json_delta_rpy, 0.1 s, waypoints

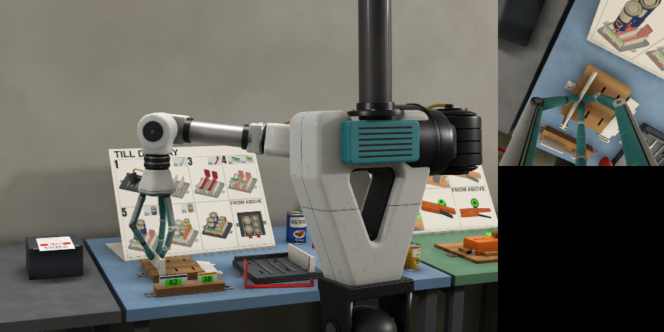R 605 155 868, 0 0 -100, -10 -99 0, 4, tips 0 -11 200, 7 4 200, -5 3 200. Base. Camera -892 672 1298, 89 -44 -14, -45 -89 2

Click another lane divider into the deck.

{"arm": {"position": {"x": 0.8, "y": 0.2, "z": -0.1}, "rotation": {"roll": 0.4, "pitch": -0.4, "yaw": 0.1}, "grip": 0.00, "thumb": {"thumb_x": 0.0, "thumb_y": 9.8, "thumb_z": -3.0}, "index": {"index_x": -9.5, "index_y": -5.1, "index_z": -3.9}, "middle": {"middle_x": 7.6, "middle_y": -4.8, "middle_z": -4.1}}, "base": {"forward": 0.0, "left": 0.2, "turn_left": 0.0}}
